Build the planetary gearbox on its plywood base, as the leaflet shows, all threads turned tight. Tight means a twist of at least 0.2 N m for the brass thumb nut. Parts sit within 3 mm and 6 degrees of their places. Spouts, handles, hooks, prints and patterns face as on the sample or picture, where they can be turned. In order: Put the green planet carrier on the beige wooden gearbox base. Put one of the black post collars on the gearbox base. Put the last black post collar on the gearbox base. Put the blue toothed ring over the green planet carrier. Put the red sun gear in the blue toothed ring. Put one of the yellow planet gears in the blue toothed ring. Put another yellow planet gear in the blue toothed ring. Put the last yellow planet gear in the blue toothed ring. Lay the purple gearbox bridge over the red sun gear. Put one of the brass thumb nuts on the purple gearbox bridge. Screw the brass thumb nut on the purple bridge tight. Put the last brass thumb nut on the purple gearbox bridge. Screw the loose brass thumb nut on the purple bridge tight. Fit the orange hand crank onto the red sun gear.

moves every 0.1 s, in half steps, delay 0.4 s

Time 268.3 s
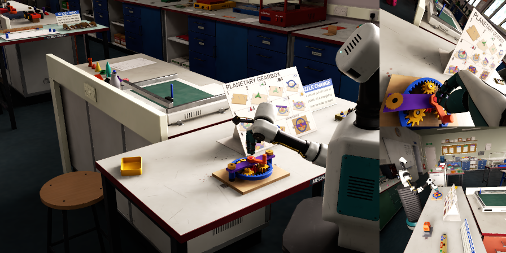C523 R554694648496600502490497599003t515539624i525557627m506556626r490541559l479540554e626682594

R495466463538500513500
R497468465533500509500r500500502l501500502
R497472470525500506500r500500502
R496480480517500506500
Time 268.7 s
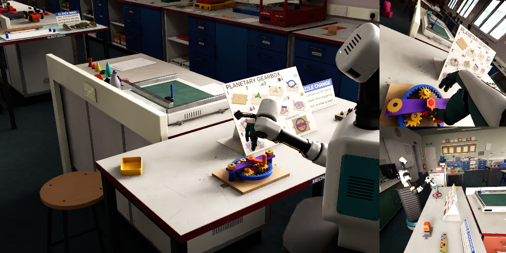C523 R554684643489597523491476597050t515514625i524579625m506579625r490541563l478540557e627687590

R497490489r500500501
hold
Rl500499500
hold
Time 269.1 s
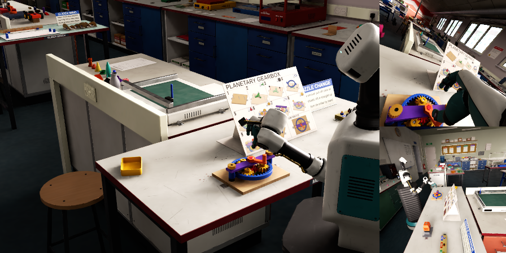C523 R553678638484590540493458591051t515514625i524579625m506579625r490541565l479540559e624695580

hold
hold
R495498496
hold
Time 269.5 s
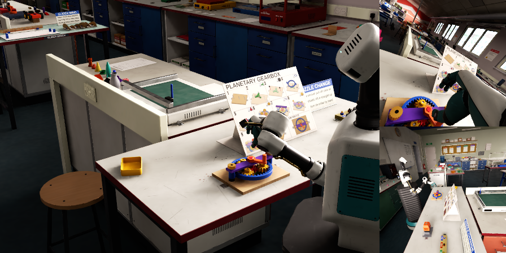C523 R553678638483589542493457590051t515514625i524579625m506579625r490541566l479539559e624695579

hold
hold
hold
hold
hold
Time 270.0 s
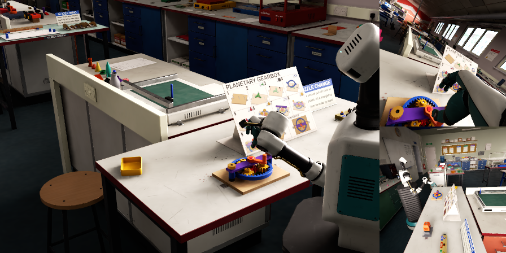C523 R553678637483589542493457590051t515514625i524579625m506579625r490541566l479539559e623696578

hold
hold
hold
hold
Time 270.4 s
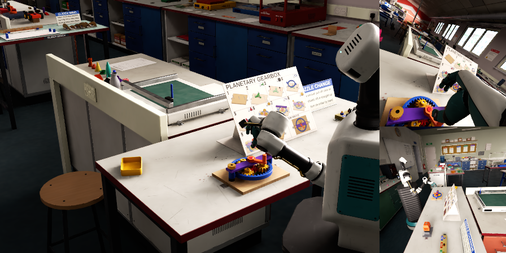C523 R553678638483589542493457590051t515514625i524579625m506579625r490541566l479539559e623696579

hold
hold
hold
hold
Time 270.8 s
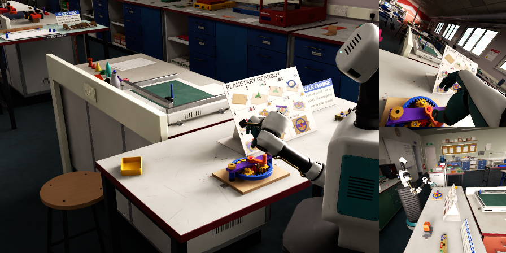C523 R553678638483589542493457590051t515514625i524579625m506579625r490541566l479539559e623696579

done
